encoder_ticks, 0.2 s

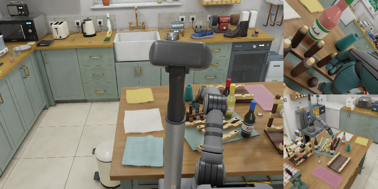R joints 16 38 7 80 10 27 -24, 636 -69 87, 1 -2 -100, 100 9 1, 32, tips 13 17 105, 20 61 105, 6 62 106. Torso joints 579. Base. Camera -539 232 908, 86 2 -51, 0 -100 -4
2225,2479,2130,2953,2159,2352,1775,32,13,17,105,20,61,105,6,62,106,579,0,0,2048

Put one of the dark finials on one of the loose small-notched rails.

2236,2500,2140,2953,2169,2342,1767,32,12,17,104,20,61,105,6,62,105,579,0,0,2048
